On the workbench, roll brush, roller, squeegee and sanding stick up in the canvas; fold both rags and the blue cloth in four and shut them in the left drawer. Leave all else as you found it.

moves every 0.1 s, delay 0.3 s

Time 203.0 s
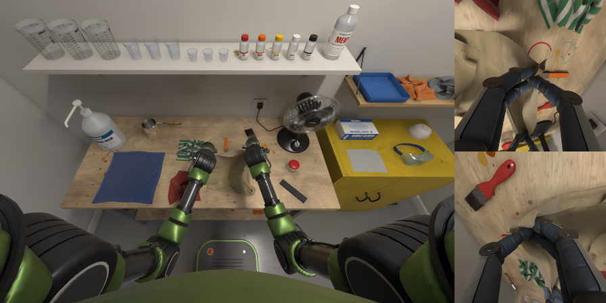C558 R531701372495594533487532406000t500495645i512504646m488505647e555658254 L481701367506594533491467594000t500507645i512497647m488496647e449658251 E500558

hold
hold
hold
R501491494502500500500 L500490496502500500500
R501482489505500500500 L499480492505499500500
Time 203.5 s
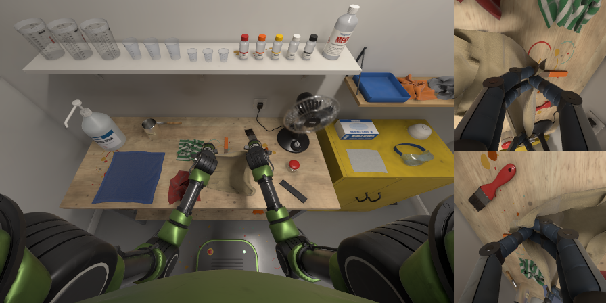C558 R532700370495594534487533407000t500495645i512504646m488505647e556658251 L482701366505594534491466594000t500507645i512497647m488496647e449658250 E500558

R502469482508500500500 L499468487509498499500
R502461478511500500500 L499460483511498499500
R502456475512500500500 L499455481512498499500
R502454475513500500500 L499453480513498499500
R502454475513500500500 L499454480513498499500
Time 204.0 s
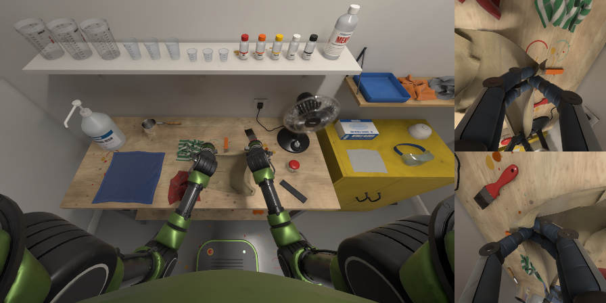C558 R532695367495592539487538408000t500495644i512504646m488505647e557658246 L482695364505592539489462592000t500507645i512497647m488496647e448658246 E500558

R503455476512499500500 L500454480512498499500
R503455476511499501500 L500455480511499499500
R503454476510499501500 L500455479510500499500
R503454476509499501500 L499455478509501499500
